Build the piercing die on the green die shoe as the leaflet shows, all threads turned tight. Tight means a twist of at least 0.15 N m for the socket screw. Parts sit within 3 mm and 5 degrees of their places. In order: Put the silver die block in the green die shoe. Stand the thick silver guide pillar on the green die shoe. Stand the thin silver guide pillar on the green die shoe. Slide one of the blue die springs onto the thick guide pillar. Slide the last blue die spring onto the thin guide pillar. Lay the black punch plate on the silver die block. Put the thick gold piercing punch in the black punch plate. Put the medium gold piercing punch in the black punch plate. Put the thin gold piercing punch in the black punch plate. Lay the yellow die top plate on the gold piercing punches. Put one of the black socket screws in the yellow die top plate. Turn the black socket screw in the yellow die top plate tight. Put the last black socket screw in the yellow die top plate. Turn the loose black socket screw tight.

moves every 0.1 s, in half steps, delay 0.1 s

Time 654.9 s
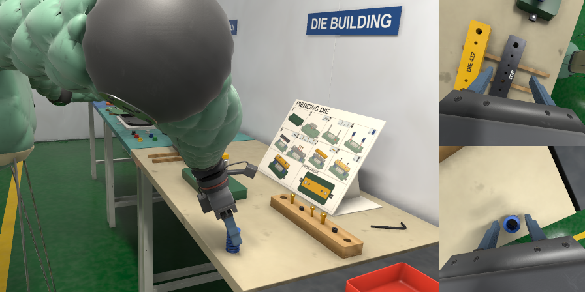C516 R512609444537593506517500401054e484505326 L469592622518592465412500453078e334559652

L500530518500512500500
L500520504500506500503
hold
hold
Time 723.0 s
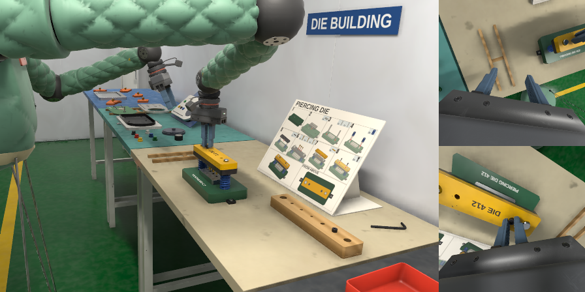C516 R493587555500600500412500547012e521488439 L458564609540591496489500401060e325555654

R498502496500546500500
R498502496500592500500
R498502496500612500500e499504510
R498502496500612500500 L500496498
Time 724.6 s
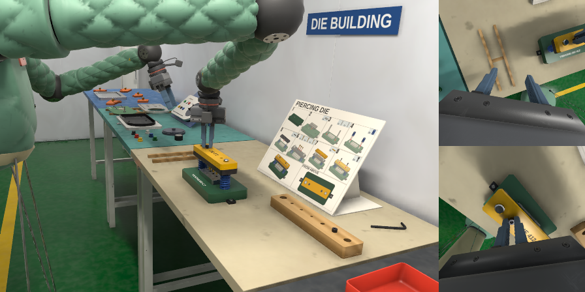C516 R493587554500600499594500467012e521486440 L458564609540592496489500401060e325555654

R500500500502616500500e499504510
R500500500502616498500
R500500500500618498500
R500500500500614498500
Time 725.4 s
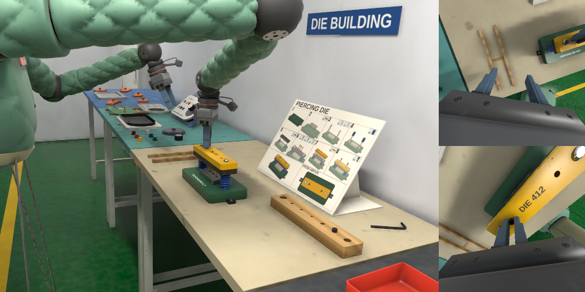C516 R492587555500600499470499405012e521485440 L458564609540591496489500401060e325555654

R502500498500576498500
R502500496500540500500
R502500496500518500500
R502500496500514500500
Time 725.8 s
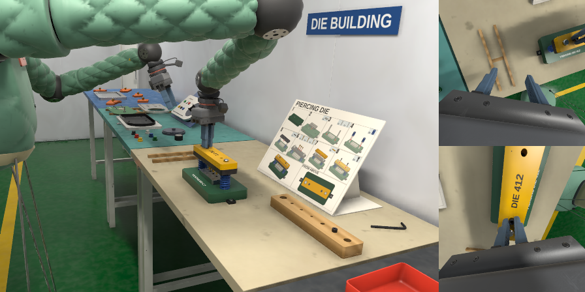C516 R493587555499600500429499429012e521485440 L458564609540591496489500401060e325555654

R502500496500514498500
R502500496500514498500
R502500496500514500500
R502500496500514500500
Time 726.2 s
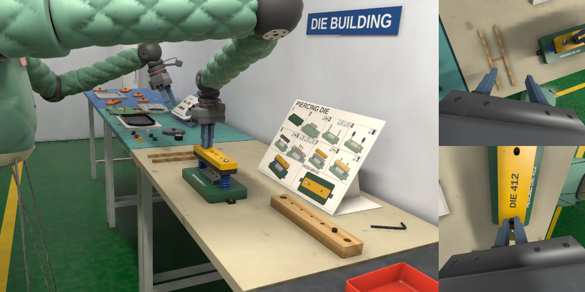C516 R493587555499600500423499437012e521485440 L458564609540591496489500401060e325555654

R502500496500514498500
R502500496500514498500
R500500496500512500500
R500500496500512500500e499500510
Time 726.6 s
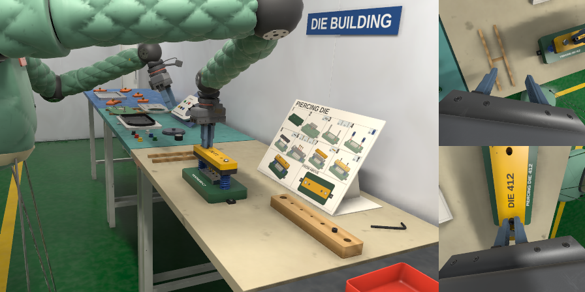C516 R493587555500600500417500444012e521485440 L458564609540591496489500401060e325555654

R500500496500514500500
R500500496500514498500
R492502501500512500500e493474529
R486502501500510502500e474404563
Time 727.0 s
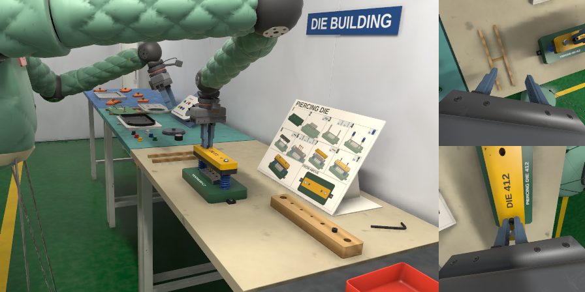C516 R493587555500600500413500451012e521484441 L458564609540592496489500401060e325555654

R494502499500512500500e452354589
R502500496500512500500e453380575
hold
R501498494
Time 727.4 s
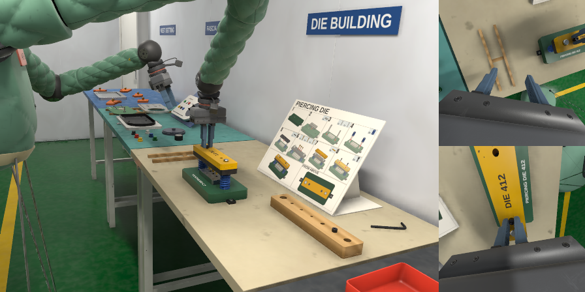C516 R493587555500600500409500458012e513459453 L458564610540591496489500401060e325555654

R501498494500502500500 L503496492500500500500
hold
hold
R498496496
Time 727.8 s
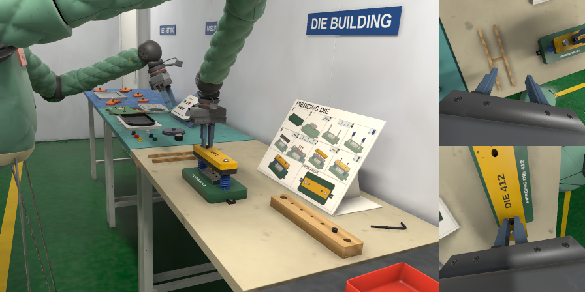C516 R493587555500600500409500459012e512457454 L458564609540591495489500401060e325555654

hold
hold
R498496496
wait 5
R500498496500456500510
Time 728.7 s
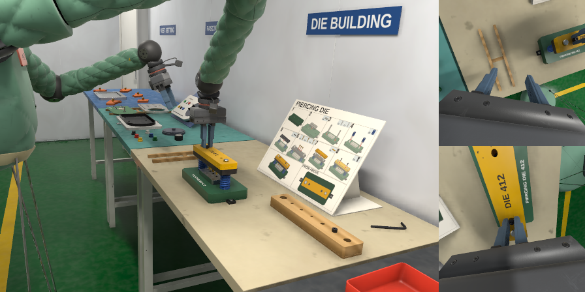C516 R493587555500600500409500459011e512457454 L458564609540591495489500401060e325555654

R502498496500412500507
R502498496500392500500
R502498496500392500500e512536495
R500498496500394500500
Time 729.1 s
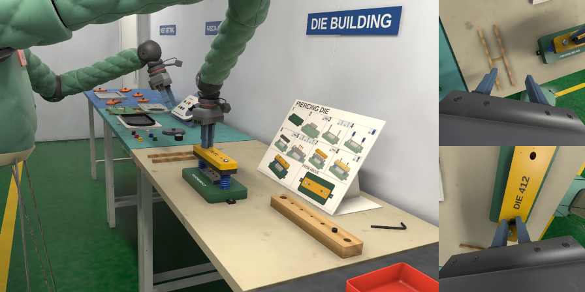C516 R493588554500600500456500410018e514462451 L458564609540591495489500401060e325555654

R498496498500392500500
R498496498500390500500e510532497
R498498498500392500500
R500496498502394500500
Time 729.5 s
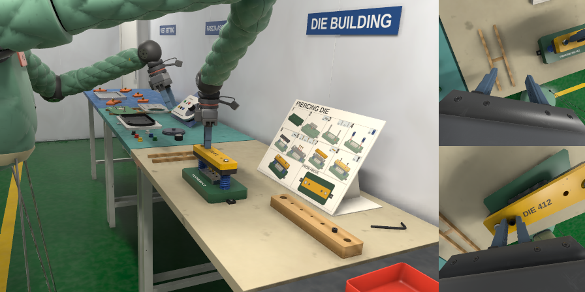C516 R493587555500600499531499405018e516466449 L458564609540591495489500401060e325555654

R500498496502392500500e508528497
R500496496500392500500
R498498496500394500500
R498498498500392500500e506528501
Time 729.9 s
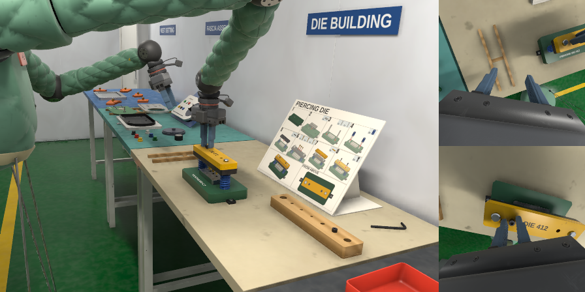C516 R493587555500600500589500454018e518470446 L458564609540591495489500401060e325555654

R500496498500392500500
R500496498500392500500
R498498496500392500500e504524502
R498498496500392500500
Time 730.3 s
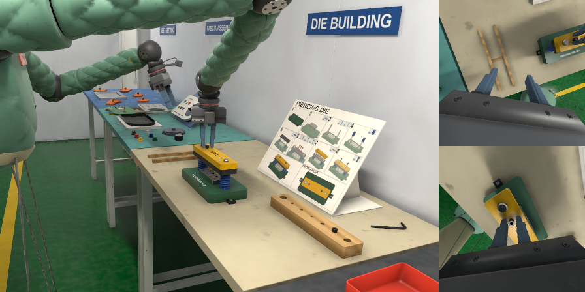C516 R493587555500600500596500529018e519473445 L458564609540591495489500401060e325555654

R500496498500390500500e503520506
R500496498500394502500
R500496498500394502500e504522502
R500498496500392500500
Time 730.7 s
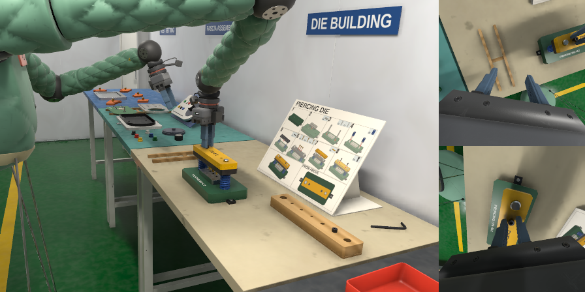C516 R493587555500600500556500583018e519475444 L458564609540591495489500401060e325555654

R498498496500390500500e503518506
R498498496500390500500
R498496498500392500500
R500498498500392500500e502518504
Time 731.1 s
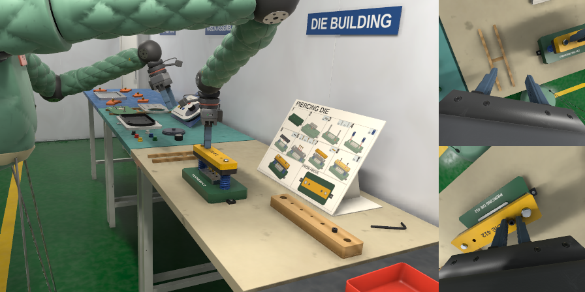C516 R493587555500600500481500598018e520477443 L458564609540591495489500401060e325555654

R500498498500390500500
R498498498500390500500e502516504
R498496496500392500500
R498496496500392500500e501514508
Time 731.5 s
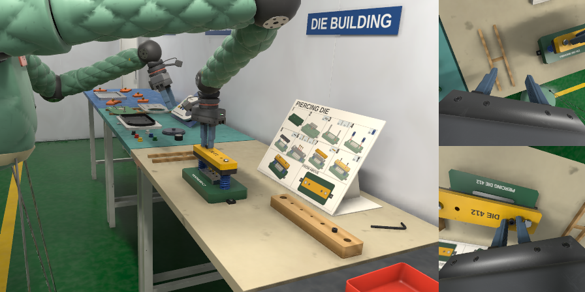C516 R493587555500600500413500549018e520480442 L458564609540591495489500401060e325555654

R500498498500406500482
R500498498500480500500
R500498498500564500500e499506512
R500496496500608500500
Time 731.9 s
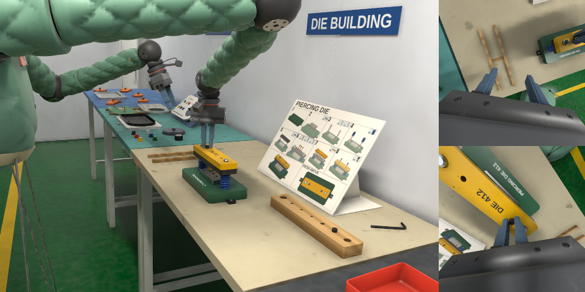C516 R493587555500600500406500533012e520480442 L458564609540591495489500401060e325555654

R500496496500614500500e497498514
R498496496500614500500
R498496498500616500500
R498496498500616500500e498500516
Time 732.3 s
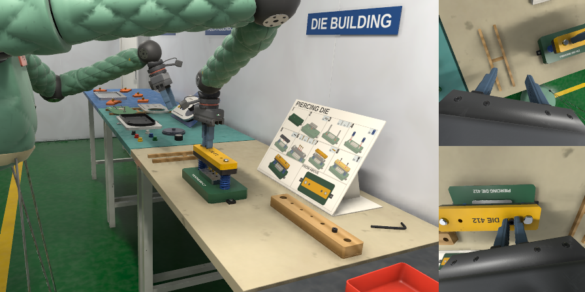C516 R493587555500600500451500587012e520479443 L458564609540591495489500401060e325555654

R498496498500614500500
R498496498500614498500
R498496498500614498500e497498514
R498496498500616500500
